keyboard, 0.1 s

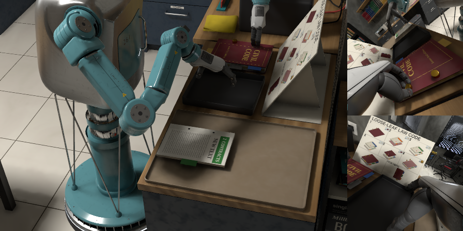R 82 1040 1469, 11 94 31, 94 0 -33, 96, tips 15 -12 123, 21 106 124, 4 106 125. L 252 1097 1781, -1 100 2, 9 -2 100, 10, tips 15 -35 123, 24 -60 125, 7 -60 124. Base. Camera 1143, -3 63 78, 100 5 0

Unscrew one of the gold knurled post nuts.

L> s1 q8 x10
